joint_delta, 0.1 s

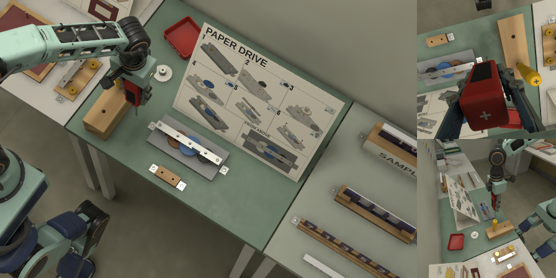R joints 23 10 -4 114 1 57 -28, 390 -181 226, -1 1 -100, -1 100 1, 41. Torso joints 328. Base. Camera -175 -644 1746, 34 15 -93, 52 -85 6

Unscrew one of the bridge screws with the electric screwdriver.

R525547486461505484468490 B500500500
